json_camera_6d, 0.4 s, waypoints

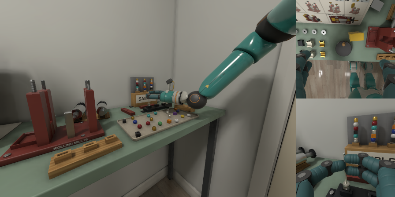R 3 -21 526, -79 -12 60, 61 -15 78, 0, tips 0 -9 130, 12 6 131, -12 6 130. L -421 -155 97, 0 98 18, 83 -10 55, 126, tips 0 75 145, 12 -74 147, -12 -74 147. Base. Head -34 10. Camera 944, 0 -98 -18
{"right": {"position": [0.003, -0.021, 0.526], "rotation": [0.001, -0.982, -0.191, 0.610, -0.151, 0.778], "gripper": 0.000, "thumb": [0.000, -0.009, 0.130], "index": [0.012, 0.006, 0.131], "middle": [-0.012, 0.006, 0.130]}, "left": {"position": [-0.421, -0.155, 0.097], "rotation": [-0.564, -0.150, 0.812, 0.826, -0.103, 0.554], "gripper": 0.126, "thumb": [0.000, 0.075, 0.145], "index": [0.012, -0.074, 0.147], "middle": [-0.012, -0.074, 0.147]}, "base": [0.000, 0.000, 0.000], "head": [-0.599, 0.183]}

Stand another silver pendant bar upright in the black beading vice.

{"right": {"position": [0.002, -0.014, 0.527], "rotation": [0.000, -0.982, -0.190, 0.611, -0.151, 0.778], "gripper": 0.000, "thumb": [0.000, -0.008, 0.129], "index": [0.012, 0.004, 0.130], "middle": [-0.012, 0.005, 0.129]}, "left": {"position": [-0.421, -0.155, 0.097], "rotation": [-0.564, -0.150, 0.812, 0.826, -0.103, 0.554], "gripper": 0.126, "thumb": [0.000, 0.075, 0.145], "index": [0.012, -0.074, 0.147], "middle": [-0.012, -0.074, 0.147]}, "base": [0.000, 0.000, 0.000], "head": [-0.598, 0.183]}
